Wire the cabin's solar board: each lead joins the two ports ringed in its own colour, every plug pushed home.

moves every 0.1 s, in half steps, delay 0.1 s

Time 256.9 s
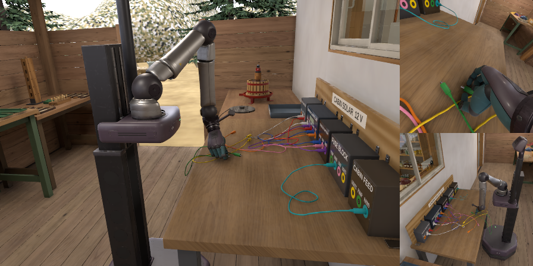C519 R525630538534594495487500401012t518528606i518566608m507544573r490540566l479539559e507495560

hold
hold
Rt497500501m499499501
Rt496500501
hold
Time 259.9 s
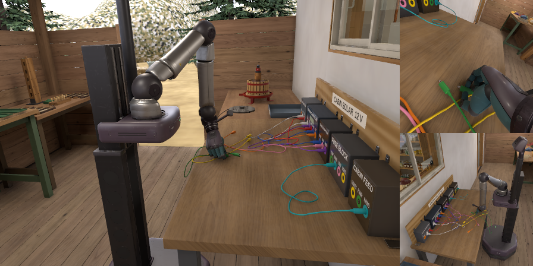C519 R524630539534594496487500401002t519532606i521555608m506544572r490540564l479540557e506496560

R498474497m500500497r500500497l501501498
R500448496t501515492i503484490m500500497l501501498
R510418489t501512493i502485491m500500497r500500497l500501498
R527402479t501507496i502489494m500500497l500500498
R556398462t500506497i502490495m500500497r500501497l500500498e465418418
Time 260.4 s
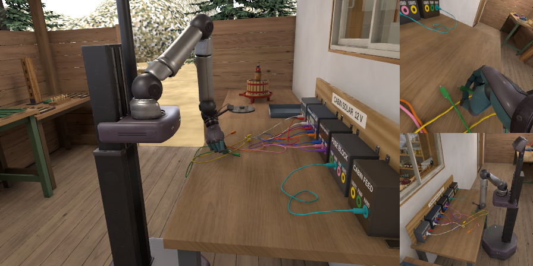C519 R525621538534594496487500401001t518533606i519556609m506544567r490540560l479541554e504489556

R582402446500502500500m500500497l500501498e469428414
R604410433m500500497r500501498l500501498e479444415
R617418423m500501498r500501498e489460420
R627434417500502500500e505478431
R634454412e522498443
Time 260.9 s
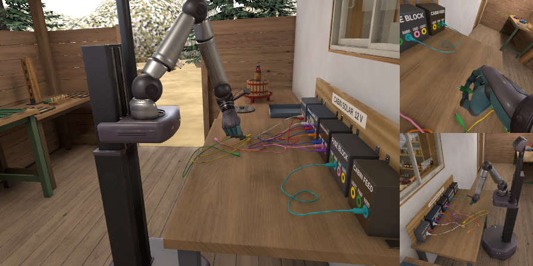C519 R544603526533594495486500401002t518533607i519556609m506544563r490542556l478541551e498475539

R637480410499504498500r499502499
R637504410t501507496i502489494
R636528411t501508495i502487492
R632546413499502498500t501510494i501486491
R626558422t501512493i499485490
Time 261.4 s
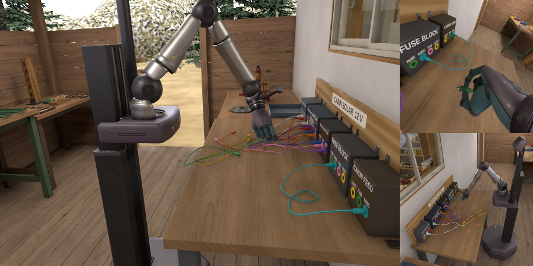C519 R572601508533594494484500401002t518533607i521556609m506545563r490543556l478542551e507479528

R618560432t502513492i503484489e579586471
R600552449t502515491i504483488e564578478
R577540465e549566485
R547526481e530544491
R524512493e517524497
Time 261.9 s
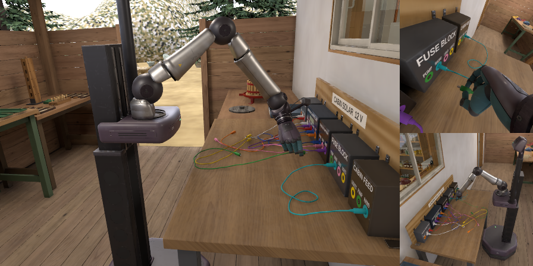C519 R594612496533594494483500401001t518534606i518556609m506545563r490543556l478542551e522495522

R508504498502502499500t501510495i503487492m500501499e506510499
Rt500506497i502490495
hold
hold
hold
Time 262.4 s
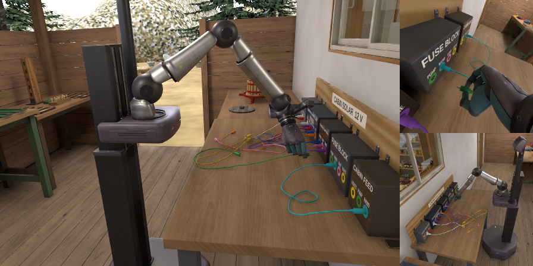C519 R596613496533594494483500402002t518533607i519556610m506546562r490543556l478542551e524498522

R501498497
R517500494500502500500
R540500490500504500500
R564504487500506500500
R577506484500506500500
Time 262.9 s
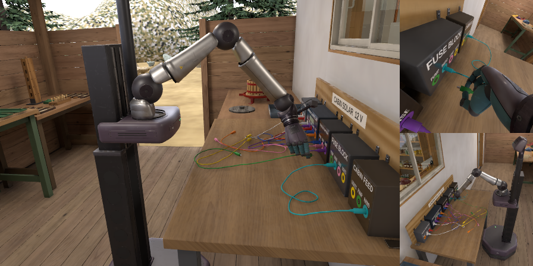C519 R600613495533594494481500402003t518533607i519556610m506546562r490543556l478542551e525500521

R569518487500506500500
R553526487t501507496i502489493
R534524491
R522512494t500506497i502490494
R517504497t500506496
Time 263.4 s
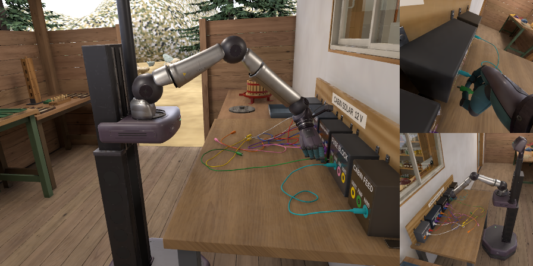C519 R612617492532594493478500402002t518533607i518556609m506546562r490543556l478542551e531512518

R515500498
hold
hold
R503498498t501507496i502488493
Rt501509495i502486491
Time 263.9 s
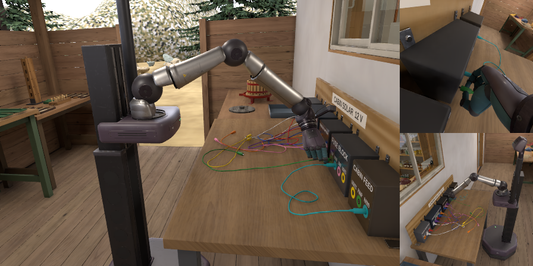C519 R615618492533594493478500402002t517533606i519556609m506546562r490543556l478542551e532515517

Rt501510494i502485490
Rt501512493i500484489
Rt502513493i501483489
Rt503514492i503482488
R504498500t504521487i505477482m500499501r500500501
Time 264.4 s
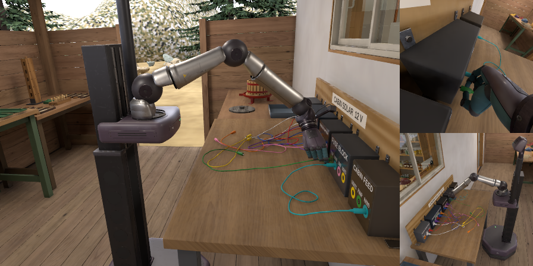C519 R615618492533594493478500402002t517534606i519556609m506546562r490543556l478542551e532515517

R509496499t505525483i506474478
R514496501t505526482i507473477
R522496501i507473478r500500499
R524494502
R523494503
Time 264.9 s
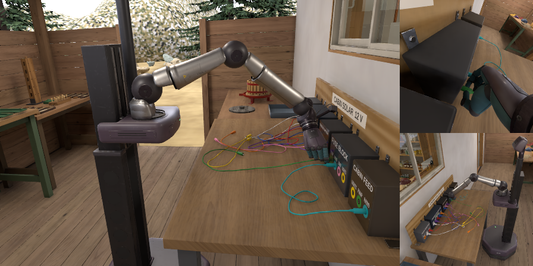C519 R616618492532594492478500403000t516535606i518556609m506545563r490543556l478542551e533517517

R519494505
hold
hold
hold
R505496501t504519489i505477485
R499498498t502507497i502491496
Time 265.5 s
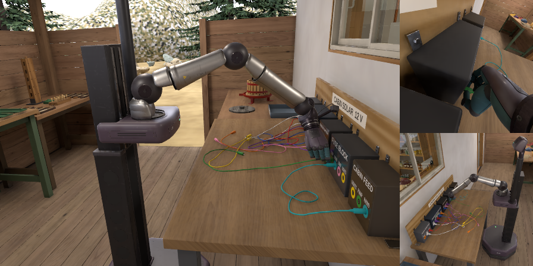C519 R617618492532594492478500403000t516536606i518557609m506545563r490543556l478541551e533518517

R498498497t500499500i500501500
R499500498t500497500i500503499
Rt500495500i499504499
R496496500t501493502i499506499m500499505r500498504l500500503
R482478501t501497500i499505499m500498507r500499504l500499503
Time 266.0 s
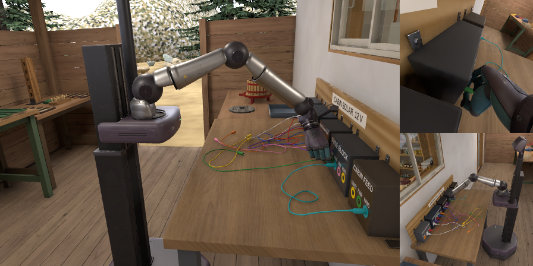C519 R617618492533594493478500402005t516532606i518560609m506545563r490543556l478541551e533517517

R465460507500502500500t501501500i500502499m500499507r500498507l501498506e481450511
R437454526500506500500i500499499m500500506l500499503e472432524
R411460549500514500500t501502500i500498500r500500503l500500503e466428537
R390478573500522500500r500500502l500500502e463436548
R376492589500528500500m500501502r500500502e466450556
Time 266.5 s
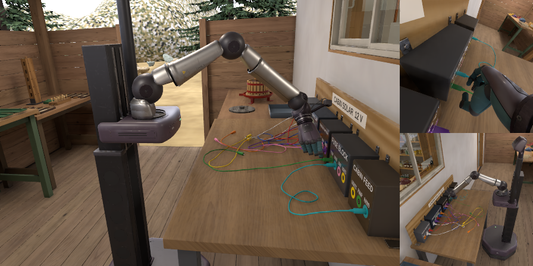C519 R609612496533594492475500403008t517530607i518564608m506543573r490541563l478540557e529507520

R368504595500530500500e468460559
R366508599500530500500m500500501r500500502l501500501e470468558
R366510599500532500500e471474557
R364510600501532502500e472478554
R364510600501532502500l500499501
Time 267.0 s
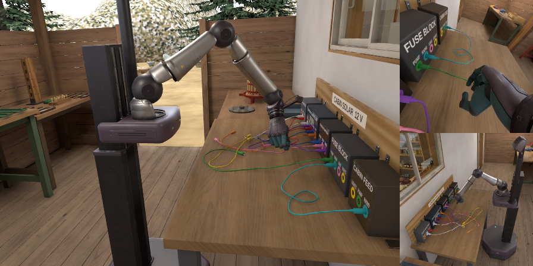C519 R583612515531594485457500410007t518531607i518563608m506543574r490541566l479540559e522497532

R365508602501532502500
R365508602498532501500
R367510601498532501500
R371518596500530500500
R382528587501528502500e496518535
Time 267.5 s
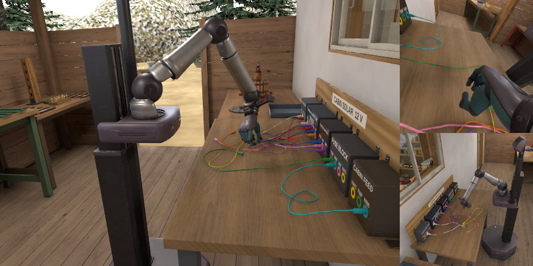C519 R556614536527594478438500422007t518531607i518563608m506543574r490541566l478539560e516494542

R409544566501522502500e509532527
R440554543501514502500
R468544521
hold
R494506501500502500500
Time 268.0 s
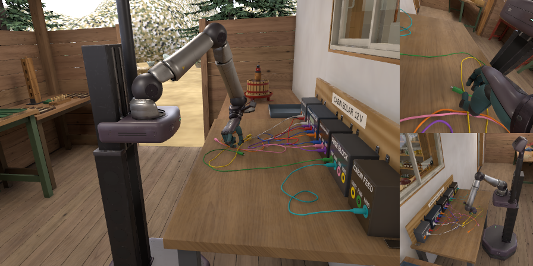C519 R539622549524594475427500431007t518531607i518563608m506543574r490541566l478539560e517500548

hold
hold
hold
R513508483t500497500i500502500
R525518468
R533530462
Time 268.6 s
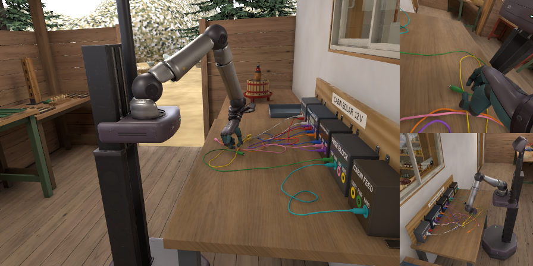C519 R539623549523594475427500432008t517531607i518564608m506543574r490541566l478539560e518501549

R527534467
R511532484
R496524500
R490514506
hold
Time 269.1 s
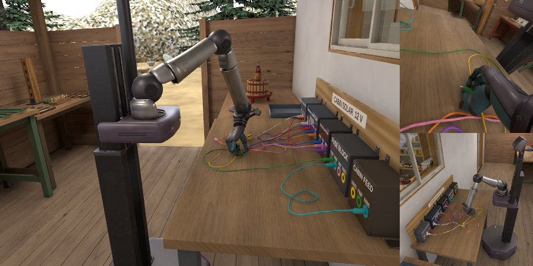C519 R543630544523594474427500432011t517528607i518565608m506543574r490541566l478539560e521506547

hold
Ri499501500
Rt498500500
hold
hold
Rt498500501
